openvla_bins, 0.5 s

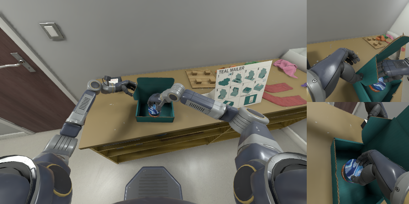R 8 40 677, 0 63 78, -79 -48 38, 46, tips 15 16 124, 21 78 125, 4 76 125, -12 78 122, -27 80 109. L -112 -67 667, 80 50 32, -26 78 -57, 43, tips 12 -19 123, 21 -77 125, 4 -77 125, -12 -77 122, -28 -80 109. Base. Head -1 51. Camera 1415, 0 -63 -78

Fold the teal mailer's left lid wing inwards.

128 128 128 128 128 128 121 128 128 128 129 127 128 128 129 128 128 128 128 128 128 128 152 130 127 121 134 138 115 128 128 128 128 131 128 128 131 127 128 132 128 128 132 128 128 128 128 128 128
